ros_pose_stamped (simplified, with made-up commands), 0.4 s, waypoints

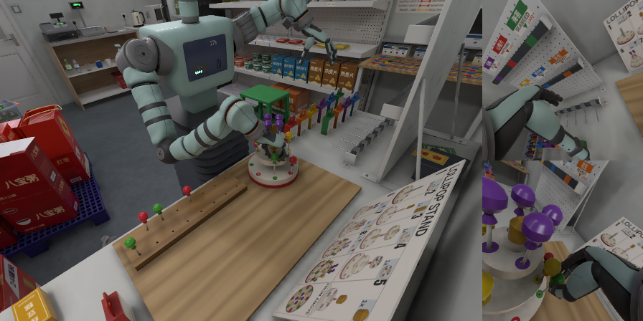R 470 -67 143, -12 18 -98, 84 54 0, 19, tips 13 23 104, 18 56 105, 3 55 105. L 420 202 357, 0 0 -100, -87 -50 0, 81, tips 13 10 103, 18 -89 104, 3 -90 105. Base. Camera 838 -525 577, -60 52 -61, 69 72 -7
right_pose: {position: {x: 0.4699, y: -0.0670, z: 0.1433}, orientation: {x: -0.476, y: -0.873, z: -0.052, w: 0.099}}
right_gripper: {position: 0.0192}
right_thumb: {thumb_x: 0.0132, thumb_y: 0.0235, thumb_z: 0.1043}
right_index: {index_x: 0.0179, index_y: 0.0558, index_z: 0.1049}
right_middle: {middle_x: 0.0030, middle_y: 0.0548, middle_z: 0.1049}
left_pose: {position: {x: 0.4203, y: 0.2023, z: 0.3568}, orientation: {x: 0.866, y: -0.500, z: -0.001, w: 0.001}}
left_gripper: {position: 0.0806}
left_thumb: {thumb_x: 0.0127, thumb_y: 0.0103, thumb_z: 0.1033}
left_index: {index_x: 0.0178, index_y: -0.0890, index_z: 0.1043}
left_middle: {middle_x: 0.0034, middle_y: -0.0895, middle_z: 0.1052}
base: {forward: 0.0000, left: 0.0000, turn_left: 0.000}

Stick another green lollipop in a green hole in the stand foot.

right_pose: {position: {x: 0.4707, y: -0.0633, z: 0.1421}, orientation: {x: -0.477, y: -0.872, z: -0.056, w: 0.098}}
right_gripper: {position: 0.0045}
right_thumb: {thumb_x: 0.0137, thumb_y: 0.0343, thumb_z: 0.1019}
right_index: {index_x: 0.0175, index_y: 0.0492, index_z: 0.1031}
right_middle: {middle_x: 0.0033, middle_y: 0.0514, middle_z: 0.1034}
left_pose: {position: {x: 0.4202, y: 0.2021, z: 0.3570}, orientation: {x: 0.866, y: -0.500, z: -0.001, w: 0.001}}
